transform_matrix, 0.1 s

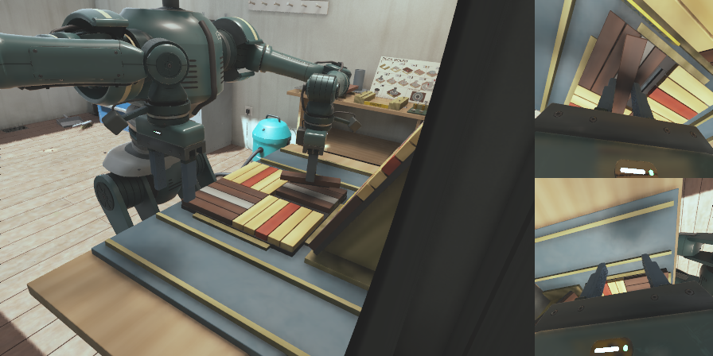R 306 -276 159, 0 1 -100, -100 1 0, 60. L 410 72 92, -1 1 -100, 34 -94 -1, 27. Base. Camera 706 -634 436, -46 77 -43, 84 54 6
right matrix: -0.006 -1.000 0.004 0.306 -1.000 0.006 0.012 -0.276 -0.012 -0.004 -1.000 0.159; gripper: 0.060
left matrix: 0.941 0.338 -0.009 0.410 0.338 -0.941 0.010 0.072 -0.005 -0.012 -1.000 0.092; gripper: 0.027
base: 0.000 0.000 0.000

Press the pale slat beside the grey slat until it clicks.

right matrix: -0.007 -1.000 0.003 0.304 -1.000 0.007 0.005 -0.315 -0.005 -0.003 -1.000 0.169
left matrix: 0.982 0.187 -0.004 0.409 0.187 -0.982 0.003 0.032 -0.003 -0.004 -1.000 0.086; gripper: 0.019
